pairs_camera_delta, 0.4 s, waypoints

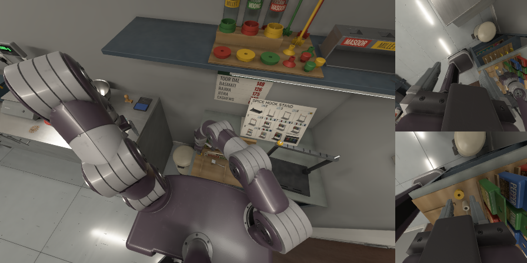R 19 130 994, 0 53 85, 39 -78 49, 40. L -335 32 677, -1 53 85, 81 -49 31, 94. Base. Camera 982, 0 -53 -85

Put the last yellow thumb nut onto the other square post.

R: position x=-4 y=+29 z=+38 rotation rx=+0.3 ry=-2.0 rz=-2.6 | L: position x=+0 y=+0 z=+0
